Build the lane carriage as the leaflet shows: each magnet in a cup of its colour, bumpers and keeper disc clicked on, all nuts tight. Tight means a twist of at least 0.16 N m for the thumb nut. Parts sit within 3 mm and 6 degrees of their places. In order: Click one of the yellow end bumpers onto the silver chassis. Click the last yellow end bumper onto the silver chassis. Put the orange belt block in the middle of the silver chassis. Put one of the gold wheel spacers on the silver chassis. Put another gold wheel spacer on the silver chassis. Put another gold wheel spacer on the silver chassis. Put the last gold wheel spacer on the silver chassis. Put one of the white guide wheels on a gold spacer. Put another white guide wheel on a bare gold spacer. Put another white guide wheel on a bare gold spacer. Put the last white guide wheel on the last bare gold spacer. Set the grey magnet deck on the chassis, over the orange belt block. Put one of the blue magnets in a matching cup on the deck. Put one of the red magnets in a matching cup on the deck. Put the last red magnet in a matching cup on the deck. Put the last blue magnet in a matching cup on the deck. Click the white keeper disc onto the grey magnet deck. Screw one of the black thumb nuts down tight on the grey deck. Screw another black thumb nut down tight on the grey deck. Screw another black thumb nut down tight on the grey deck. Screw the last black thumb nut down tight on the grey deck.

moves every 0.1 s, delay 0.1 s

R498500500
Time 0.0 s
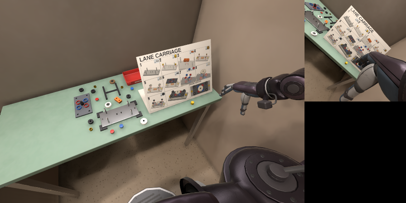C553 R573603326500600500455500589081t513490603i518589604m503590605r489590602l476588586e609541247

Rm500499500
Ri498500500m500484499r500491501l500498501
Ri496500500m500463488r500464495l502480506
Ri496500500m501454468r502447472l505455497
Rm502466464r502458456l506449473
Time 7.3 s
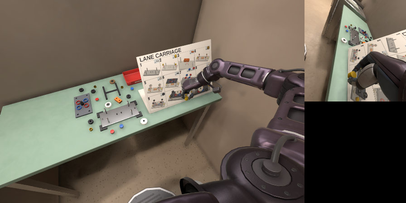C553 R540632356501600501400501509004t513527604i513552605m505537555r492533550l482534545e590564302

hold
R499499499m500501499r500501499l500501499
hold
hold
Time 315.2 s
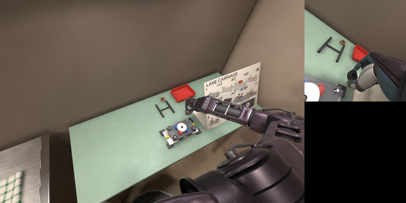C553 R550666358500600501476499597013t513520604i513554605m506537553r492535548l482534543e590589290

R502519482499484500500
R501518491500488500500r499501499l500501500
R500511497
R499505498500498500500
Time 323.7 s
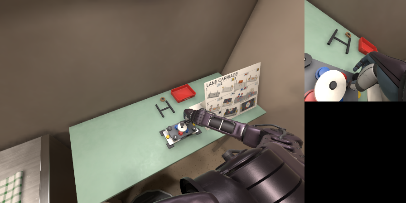C553 R549677350500600500489500599017t513519605i513560605m506537562r491534555l482532549e589598283

R521500508
R507500512
R486499509
R472499500
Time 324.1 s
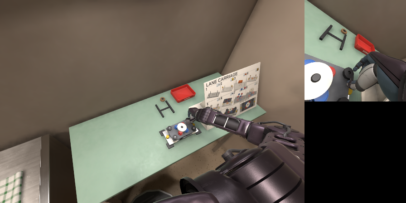C553 R552677354500600500489500599017t511518605i513560605m506537562r491534555l482532549e588597284

R477499491
R488499487
R498500489
hold
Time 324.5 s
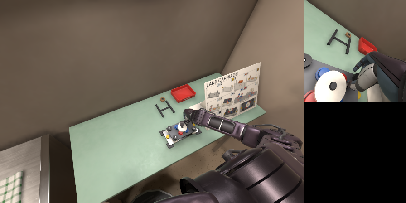C553 R547677350500600500489500599017t512519605i513559605m506537562r491534555l482532549e588599283

hold
hold
hold
R514500501
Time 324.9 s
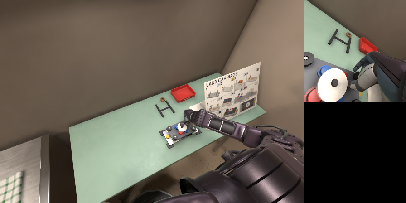C553 R547677350500600500489500599016t513519605i513559605m506537562r491534555l482532549e588599282

R526500503e510485503
R522499509
R507500512
R486499508
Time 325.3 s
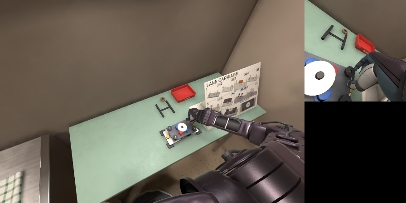C553 R554677353500600500489500599016t513519605i513560605m506537562r491534555l482532549e589595285

R472499500
R476499491
R491499487
R513500490
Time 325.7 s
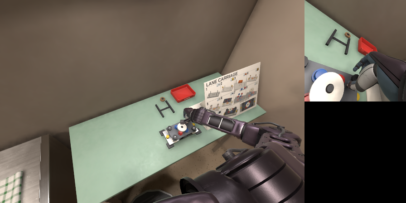C553 R547677352500600500489500599017t512518605i513559605m506537562r491534555l482532549e587598285

R526500498
R521500508
R507500512
R486499509
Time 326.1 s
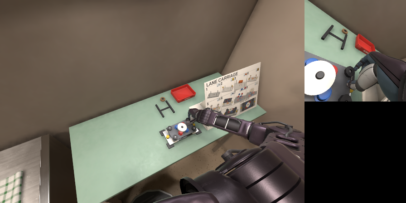C553 R554677352500600500489500599017t513519605i513560605m506537562r491534555l482532549e590595283

R472500501
R477499491
R491499487
R513500490
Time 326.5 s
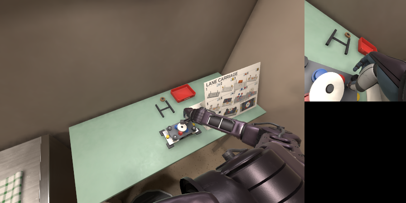C553 R547677351500600500489500599017t512519605i513559605m506537562r491534555l482532549e588598283

R526500499
R521500508
R507500512
R485499508
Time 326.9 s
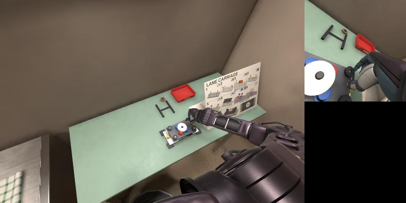C553 R554677353500600500489500599016t513519605i513560605m506537562r491534555l482532549e589596284

R472499500
R477499491
R491499487
R513500490e510490496
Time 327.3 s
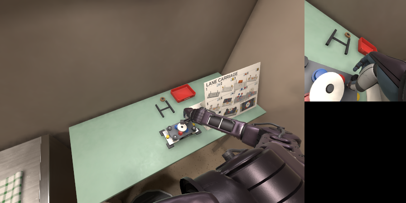C553 R547677351500600500489500599017t512519605i513559605m506537562r491534555l482532549e588598283

R526500499e511485500
R521500508e504490505
R507500512
R486499509
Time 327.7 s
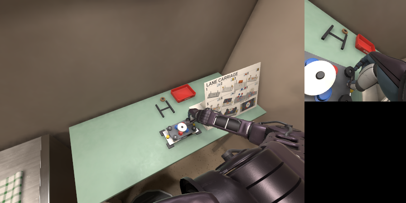C553 R554677353500600500489500599016t513519605i513560605m506537562r491534555l482532549e589595285

R473499501
R477499491
R491499487
R513500491
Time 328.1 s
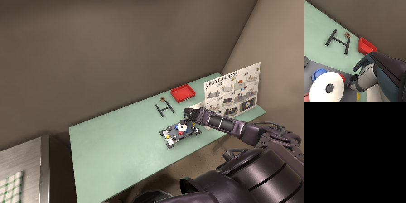C553 R547677352500600500489500599017t512518605i513559605m506537562r491534555l482532549e587598285

R526500498
R521500507
R507500512
R485499509
